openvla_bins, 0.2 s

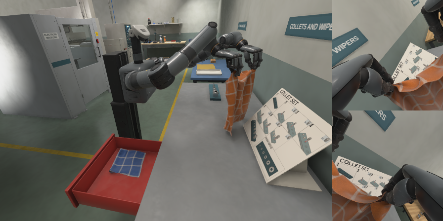R 345 -181 744, 29 94 17, 61 -4 -79, 0, tips 16 40 124, 24 51 125, 6 48 123, -14 42 56. L 488 -242 843, 24 96 15, -47 -2 88, 0, tips 16 -36 125, 24 -51 125, 6 -48 125, -14 -43 56. Base. Camera 1430, -5 -88 -48

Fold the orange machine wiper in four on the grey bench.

139 115 132 126 137 127 0 128 128 128 128 128 128 128 128 128 128 128 128 143 116 133 125 132 125 0 128 128 128 128 128 128 128 128 128 128 128 128 128 128 128
